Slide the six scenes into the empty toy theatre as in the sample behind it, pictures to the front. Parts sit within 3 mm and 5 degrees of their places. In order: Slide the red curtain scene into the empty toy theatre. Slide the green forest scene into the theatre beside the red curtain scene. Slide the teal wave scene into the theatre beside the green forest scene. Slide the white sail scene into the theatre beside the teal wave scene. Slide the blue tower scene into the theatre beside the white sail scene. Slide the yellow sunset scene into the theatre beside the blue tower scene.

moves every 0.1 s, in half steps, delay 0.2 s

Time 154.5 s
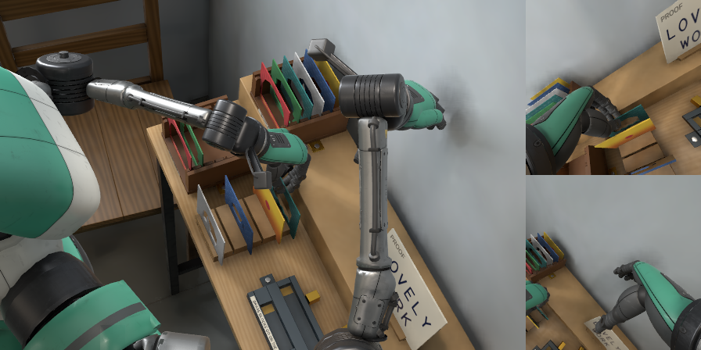C559 R559725398500600500575500566096t515488623i521606624m504606625r487607622l472604602e539724311 L528790412504599490408500461000t515461625i521447625m504447625r487448622l472450609e433769448

L500476500
L500446500t500495498r501501500
L499412502
L494398510m500501500
L486396531t500496499i500502499e509452520
L472410553e487458532
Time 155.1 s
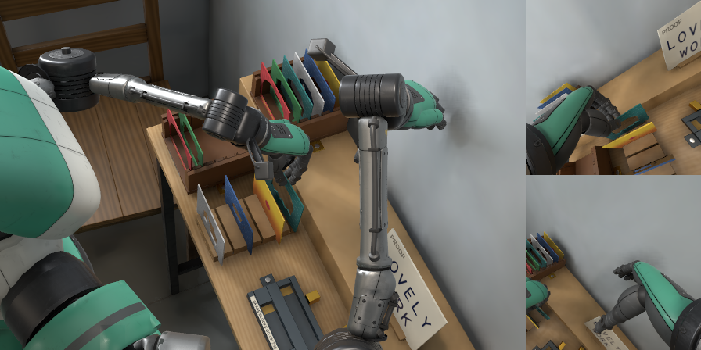C559 R559725398500600500575500566096t515488623i521606624m504606625r487607622l472604602e539724311 L528781412504599490408500460000t515461625i521447626m504448625r488449622l472451609e435765448

L449442572500504500500
L426472579499506497500
L407494575500508496500
L400500568502510497500
L398504559502510497500
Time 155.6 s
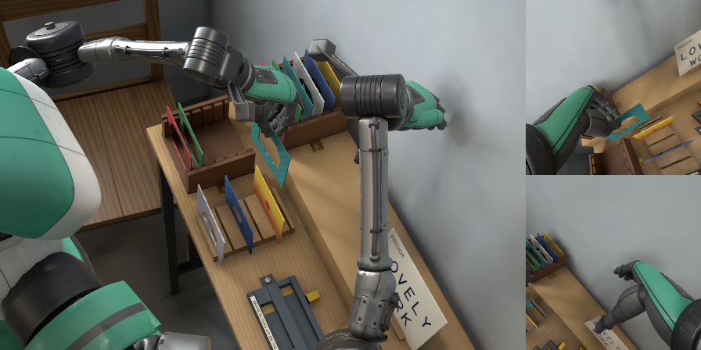C559 R559725398500600501575500566096t515488623i521606624m504606625r487607622l472604602e539724311 L519763426505599490407501462000t515461625i521447626m504448626r488449622l472451609e429759457

L404504554502508497500
L419504544501506498500
L440502533
L465502519
hold
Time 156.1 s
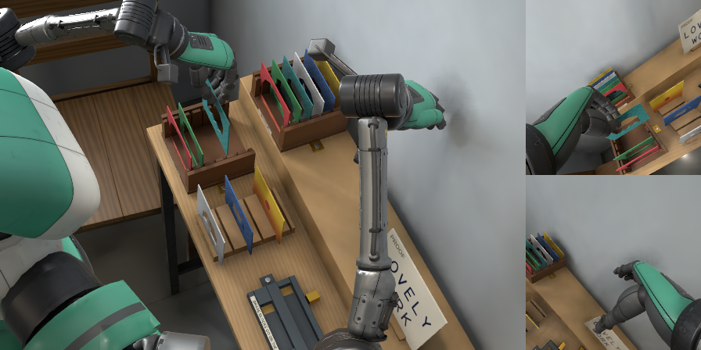C559 R559725398500600501575500566096t515488623i521606624m504606625r487607622l472604602e539724311 L495763440509599491405505469000t515461625i521447626m504448626r488449622l472451609e402763464

hold
hold
hold
hold
hold
